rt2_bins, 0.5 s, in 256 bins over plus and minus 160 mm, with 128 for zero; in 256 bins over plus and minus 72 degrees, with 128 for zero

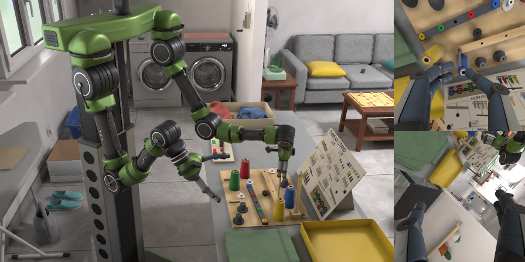R 540 -170 1230, 62 61 -49, -20 73 65, 126, tips 0 -75 146, 12 74 147, -12 74 147. L 607 327 986, 0 0 -100, -20 98 0, 20, tips 0 19 145, 12 -18 147, -12 -18 146. Base. Camera 1007 -1124 1932, -45 77 -45, 87 50 0

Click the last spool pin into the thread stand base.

0 128 128 128 128 128 128 0 128 128 128 128 128 128 128 128 128 128 128 65 128 128 128 214 128 128 128 128 128 128 128 128 128 128 128 128
